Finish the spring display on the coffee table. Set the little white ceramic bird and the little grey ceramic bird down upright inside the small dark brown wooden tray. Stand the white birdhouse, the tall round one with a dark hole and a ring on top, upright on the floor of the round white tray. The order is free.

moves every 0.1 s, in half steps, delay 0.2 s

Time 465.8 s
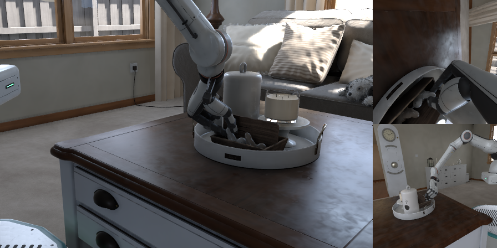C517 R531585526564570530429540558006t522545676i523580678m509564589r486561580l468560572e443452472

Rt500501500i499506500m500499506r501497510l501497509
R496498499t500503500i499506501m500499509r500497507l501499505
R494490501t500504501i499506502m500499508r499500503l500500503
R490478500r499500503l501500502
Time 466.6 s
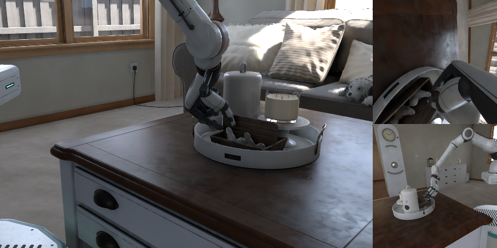C517 R526574525565570530429540558009t522546677i522589679m509562605r486558593l470556583e439444472

R420442465
R416446462i500499500l501500500
R422452463
R430458467
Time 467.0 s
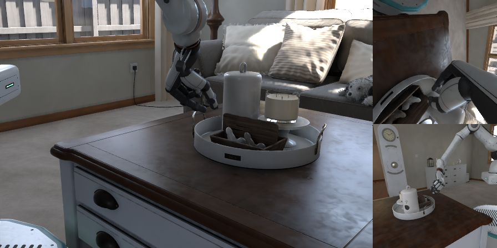C517 R509562518565570531429540558007t522546677i522587678m509561606r486557594l470556585e426428467

R446468475
R463478483
R480488489
hold
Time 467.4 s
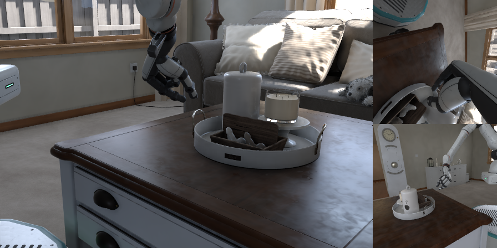C517 R499556513565570531429540558007t522546677i522587678m509562606r486557594l470556584e415419463

hold
hold
R498498500t500499500
Rt499494500i499506500
